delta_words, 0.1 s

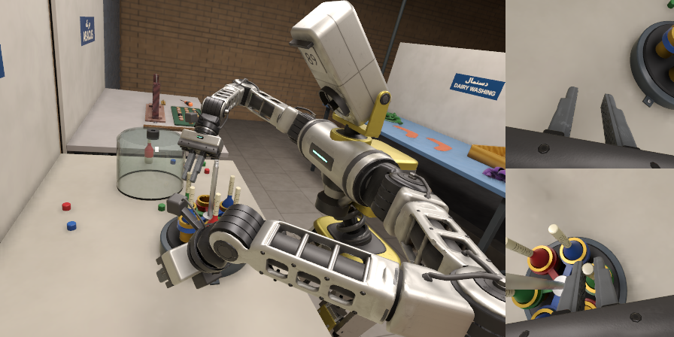R -110 367 755, -15 77 -62, -97 0 24, 12. L -78 400 439, -46 77 44, 69 0 72, 30. Base. Camera 571, 6 39 92, 99 -16 0

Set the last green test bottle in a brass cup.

R down 6 open 18 L right 0 tipaway 0 B500500500
